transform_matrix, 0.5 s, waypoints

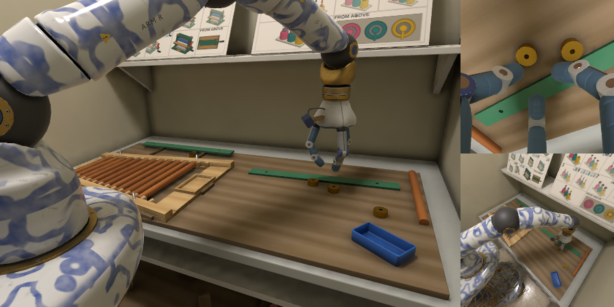R 572 -311 884, -1 1 -100, 86 51 0, 31, tips 0 -23 146, 21 12 146, -21 11 146. Base. Camera -128 -398 1147, 84 43 -32, 44 -90 -5
matrix: -0.509 0.861 -0.008 0.572 0.861 0.509 0.007 -0.311 0.010 -0.004 -1.000 0.884; gripper: 0.031; thumb: 0.000 -0.023 0.146; index: 0.021 0.012 0.146; middle: -0.021 0.011 0.146
base: 0.000 0.000 0.000

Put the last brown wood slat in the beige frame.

matrix: -0.507 0.862 0.003 0.576 0.862 0.507 0.001 -0.328 -0.001 0.003 -1.000 0.879; index: 0.020 0.012 0.146; middle: -0.020 0.011 0.146
